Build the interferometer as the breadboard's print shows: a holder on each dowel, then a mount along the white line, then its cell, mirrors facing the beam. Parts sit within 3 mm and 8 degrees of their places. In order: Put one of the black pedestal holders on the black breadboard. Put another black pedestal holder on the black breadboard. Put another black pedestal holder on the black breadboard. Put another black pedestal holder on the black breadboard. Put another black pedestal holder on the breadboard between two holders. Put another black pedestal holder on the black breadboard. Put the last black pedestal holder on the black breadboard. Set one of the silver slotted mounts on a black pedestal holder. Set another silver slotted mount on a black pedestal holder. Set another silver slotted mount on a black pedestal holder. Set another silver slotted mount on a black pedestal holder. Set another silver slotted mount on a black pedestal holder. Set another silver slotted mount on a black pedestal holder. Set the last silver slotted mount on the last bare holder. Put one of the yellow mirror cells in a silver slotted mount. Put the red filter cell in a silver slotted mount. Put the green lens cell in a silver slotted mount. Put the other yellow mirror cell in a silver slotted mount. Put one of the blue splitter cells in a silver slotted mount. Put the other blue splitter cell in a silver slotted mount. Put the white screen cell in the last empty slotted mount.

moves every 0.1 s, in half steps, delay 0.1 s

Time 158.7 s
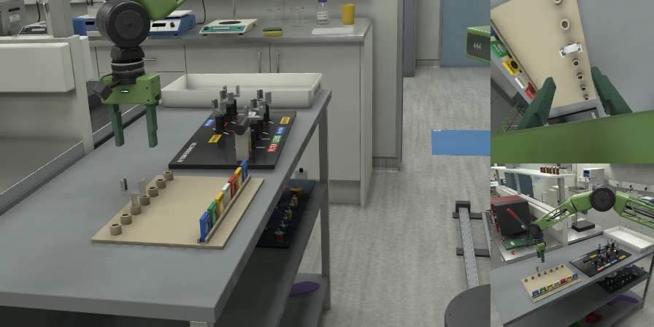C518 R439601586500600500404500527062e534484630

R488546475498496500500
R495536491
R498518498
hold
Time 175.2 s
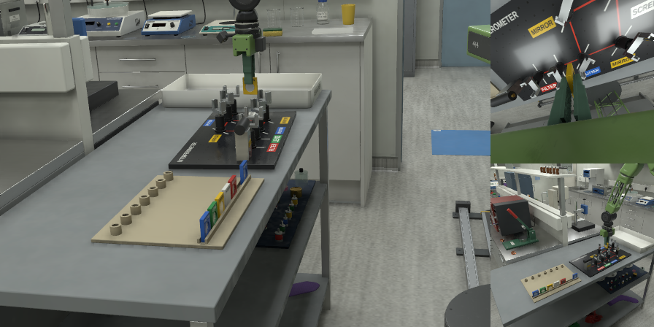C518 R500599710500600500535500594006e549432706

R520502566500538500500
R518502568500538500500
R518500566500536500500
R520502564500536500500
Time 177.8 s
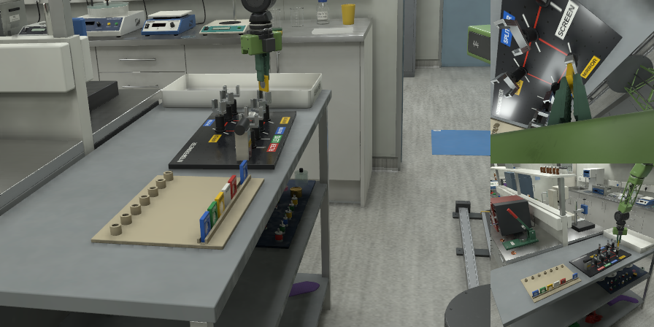C518 R509605741500600499583500556006e550435731

R500518500
R500520500
R500518500
R500514500
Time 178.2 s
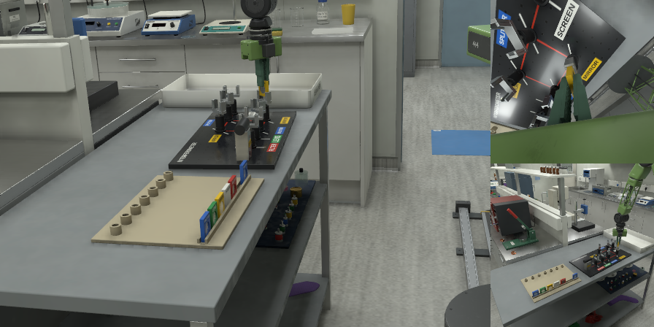C518 R509609741500600499583500556006e548438732

R500510500
hold
hold
hold
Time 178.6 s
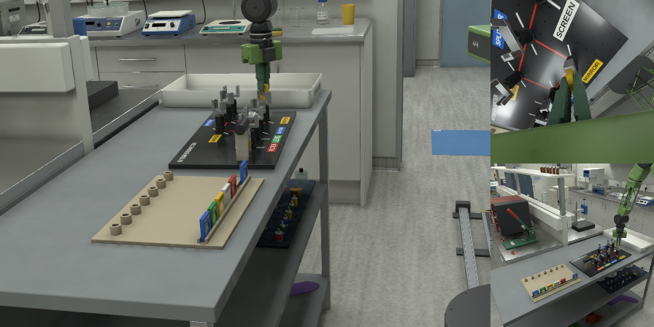C518 R509611741500600499583500556006e547439732

R500500500500500500515
hold
hold
hold
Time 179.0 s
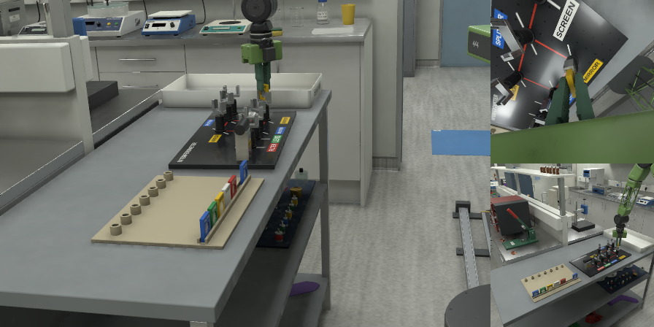C518 R509611741500600499583500556017e547439732

hold
hold
R500480500
R500460500
R500452500
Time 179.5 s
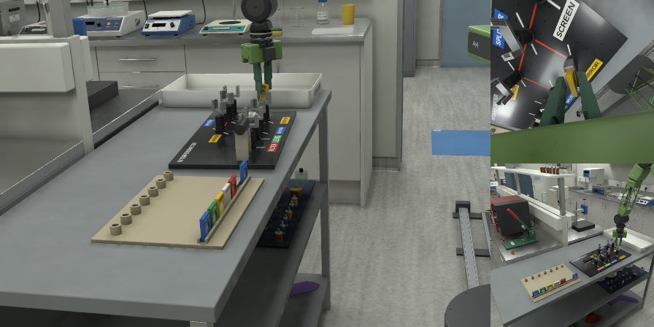C518 R509610741500600499583500556022e548438732

R500458500
R500476500
hold
hold
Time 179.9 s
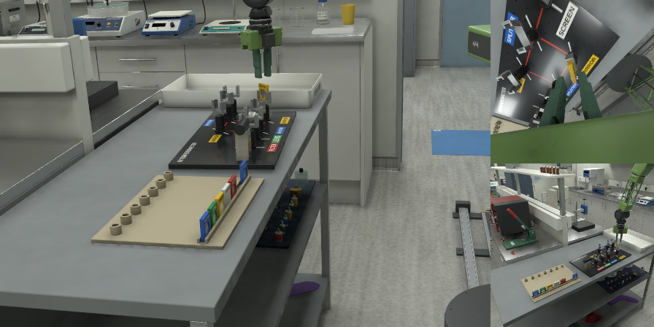C518 R509601741500600499583501556022e553432731

hold
B499499501
B497493511
B494481528
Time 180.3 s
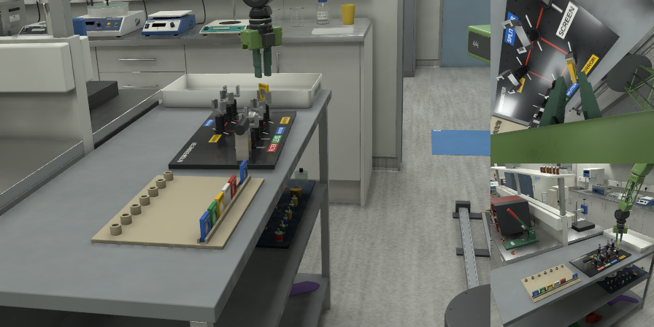C518 R509601741500600499582500557022e553432731

B489470545
B485464553
B485466551
B487474540
